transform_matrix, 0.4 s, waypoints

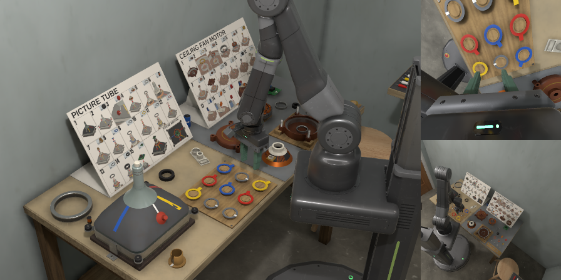R 314 -67 93, 0 1 -100, 77 -64 0, 47. Base. Camera 152 1361 1198, 16 -80 -58, -98 -20 0
matrix: 0.640 0.768 0.001 0.314 0.768 -0.640 0.007 -0.067 0.006 -0.004 -1.000 0.093; gripper: 0.047
base: 0.000 0.000 0.000

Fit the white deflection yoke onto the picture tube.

matrix: 0.563 0.827 -0.003 0.264 0.827 -0.563 0.003 -0.182 0.001 -0.004 -1.000 0.084; gripper: 0.052
